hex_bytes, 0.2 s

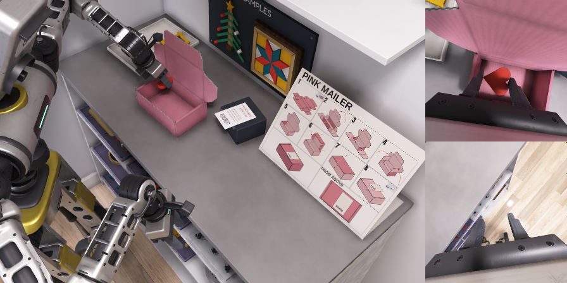R -94 945 497, 34 94 1, 0 1 -100, 50. L -181 979 1096, 31 91 28, 68 0 -73, 54. Base. Camera 1090, -1 77 64, 100 1 0

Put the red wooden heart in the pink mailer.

8008008008008008008BB7AA7F488E800800800910800800800
